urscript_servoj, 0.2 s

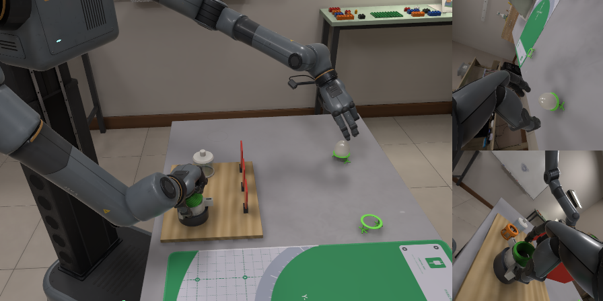R joints 69 55 -121 86 14 43 28, 469 -94 829, 4 40 -92, -24 90 38, 44, tips 17 5 124, 27 87 125, 6 44 75, -13 40 67. L joints 38 46 -43 66 71 -34 -50, 725 330 852, 37 23 -90, -59 81 -3, 62, tips 17 -8 124, 27 -86 125, 6 -86 125, -13 -40 67. Torso joints 721. Camera 887 -680 1426, -40 73 -55, 89 46 -4
servoj([1.1992, 0.9676, -2.1043, 1.5004, 0.2408, 0.7550, 0.4851]) # right
rq_move(139) # right
set_thumb([0.017, 0.005, 0.124]) # right
set_index([0.027, 0.087, 0.125]) # right
set_middle([0.006, 0.044, 0.075]) # right
set_ring([-0.013, 0.040, 0.067]) # right
servoj([0.6714, 0.8073, -0.7432, 1.1499, 1.2306, -0.5901, -0.8734]) # left
rq_move(92) # left
set_thumb([0.017, -0.008, 0.124]) # left
set_index([0.027, -0.086, 0.125]) # left
set_middle([0.006, -0.086, 0.125]) # left
set_ring([-0.013, -0.040, 0.067]) # left
set_torso([0.721])

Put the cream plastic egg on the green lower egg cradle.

servoj([1.0797, 0.9931, -1.9346, 1.4623, 0.0474, 0.7642, 0.6118]) # right
rq_move(140) # right
set_thumb([0.017, 0.006, 0.124]) # right
set_index([0.027, 0.088, 0.125]) # right
set_middle([0.006, 0.044, 0.074]) # right
set_ring([-0.013, 0.040, 0.066]) # right
servoj([0.6718, 0.8072, -0.7428, 1.1487, 1.2324, -0.5900, -0.8753]) # left
rq_move(90) # left
set_thumb([0.017, -0.007, 0.124]) # left
set_ring([-0.013, -0.040, 0.066]) # left
